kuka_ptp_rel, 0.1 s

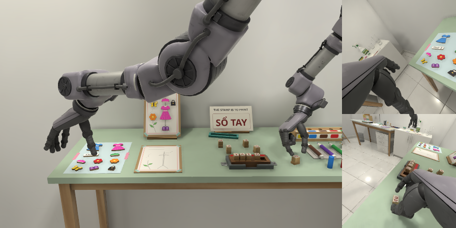R joints -50 49 81 121 -40 -82, 18 -435 47, -28 31 -91, 88 47 -11, 19, tips 15 23 124, 23 70 126, 5 43 74, -11 40 66, -27 37 59. L joints 30 -16 51 158 46 -166, 623 -3 150, 0 0 -100, -100 0 0, 96, tips 15 12 123, 26 -105 124, 5 -106 125, -16 -106 122, -40 -102 103. Torso joints 652. Base. Camera 96 571 477, 36 -89 -30, -93 -37 -2

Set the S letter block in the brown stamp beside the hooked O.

R: PTP_REL {A1 0.63, A2 -0.61, A3 -0.37, A4 -0.97, A5 -0.27, A6 0.36}
R: GRIP(18.7)
L: PTP_REL {A1 0.01, A2 -0.04, A3 -0.06, A4 -0.05, A5 -0.03, A6 0.06}
